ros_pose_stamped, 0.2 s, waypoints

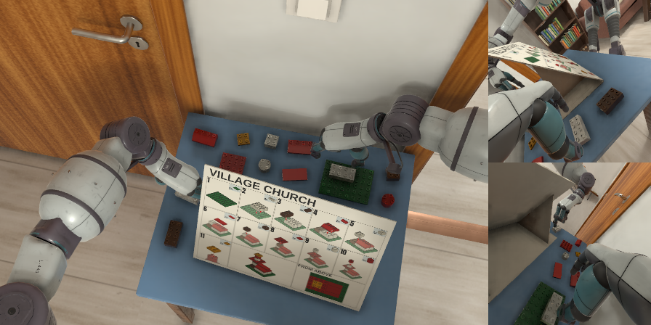R 712 -203 104, 0 1 -100, 51 86 1, 50, tips 21 10 153, 21 106 155, 9 54 93. L 759 171 59, 11 -9 -99, 66 75 0, 51, tips 22 -9 153, 21 -107 155, 8 -54 93. Base. Camera 227 138 1449, 37 -8 -93, -28 -96 -2
right_pose: {position: {x: 0.7121, y: -0.2035, z: 0.1045}, orientation: {x: -0.266, y: -0.964, z: -0.006, w: 0.004}}
right_gripper: {position: 0.0495}
right_thumb: {thumb_x: 0.0210, thumb_y: 0.0102, thumb_z: 0.1531}
right_index: {index_x: 0.0213, index_y: 0.1059, index_z: 0.1546}
right_middle: {middle_x: 0.0087, middle_y: 0.0544, middle_z: 0.0926}
left_pose: {position: {x: 0.7588, y: 0.1705, z: 0.0594}, orientation: {x: 0.351, y: 0.934, z: -0.023, w: 0.067}}
left_gripper: {position: 0.0511}
left_thumb: {thumb_x: 0.0216, thumb_y: -0.0091, thumb_z: 0.1533}
left_index: {index_x: 0.0213, index_y: -0.1068, index_z: 0.1546}
left_middle: {middle_x: 0.0085, middle_y: -0.0544, middle_z: 0.0927}
base: {forward: 0.0000, left: 0.0000, turn_left: 0.000}

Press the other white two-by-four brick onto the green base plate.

right_pose: {position: {x: 0.7129, y: -0.2038, z: 0.1041}, orientation: {x: -0.266, y: -0.964, z: -0.002, w: -0.001}}
right_gripper: {position: 0.0494}
right_thumb: {thumb_x: 0.0212, thumb_y: 0.0089, thumb_z: 0.1531}
right_index: {index_x: 0.0214, index_y: 0.1059, index_z: 0.1545}
right_middle: {middle_x: 0.0087, middle_y: 0.0544, middle_z: 0.0923}
left_pose: {position: {x: 0.7588, y: 0.1705, z: 0.0444}, orientation: {x: 0.347, y: 0.936, z: -0.023, w: 0.063}}
left_gripper: {position: 0.0514}
left_thumb: {thumb_x: 0.0223, thumb_y: -0.0094, thumb_z: 0.1532}
left_index: {index_x: 0.0214, index_y: -0.1070, index_z: 0.1547}
left_middle: {middle_x: 0.0085, middle_y: -0.0544, middle_z: 0.0928}
base: {forward: -0.0001, left: 0.0001, turn_left: 0.000}
